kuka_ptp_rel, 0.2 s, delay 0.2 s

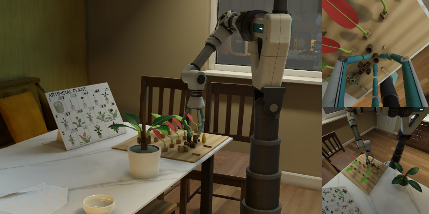R joints 61 97 -110 115 -112 45 48, 198 -454 50, 0 0 -100, -93 37 0, 31, tips 0 -22 199, 19 11 200, -19 11 199. Torso joints 467. Base. Camera 656 1736 698, -13 -97 -22, -99 13 1

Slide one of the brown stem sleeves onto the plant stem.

GRIP(17.1)
SET_thumb({thumb_x 0.0, thumb_y 3.5, thumb_z 0.0})
SET_index({index_x -3.1, index_y -2.6, index_z 0.0})
SET_middle({middle_x 3.2, middle_y -1.7, middle_z 0.0})
